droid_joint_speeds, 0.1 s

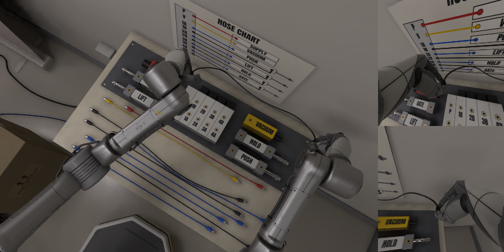R joints 59 26 -1 60 22 -81 35, 864 -363 201, 7 29 -95, 91 -40 -5, 0, tips 17 39 134, 20 62 135, 7 49 68, -11 47 60. L joints 64 4 -12 59 2 -86 63, 865 94 202, 12 -28 -95, -84 -53 5, 0, tips 17 -38 134, 17 -62 135, 7 -48 67, -12 -47 60. Torso joints 790. Base. Camera 529 -104 1087, 20 12 -97, 51 -86 0

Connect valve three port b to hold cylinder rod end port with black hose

[-0.15, -0.24, 0.11, 0.16, -0.25, 0.25, 0.58, 1.00, 0.000, -0.050, 0.010, -0.010, 0.050, 0.020, 0.000, 0.000, -0.009, 0.000, 0.000, 0.000, -0.02, -0.33, -0.04, -0.23, -0.40, 0.37, 0.94, 0.99, 0.000, 0.000, 0.000, 0.000, 0.000, 0.000, 0.000, 0.000, 0.000, 0.000, 0.000, 0.000, -0.001, 0.000, 0.000, 0.00]
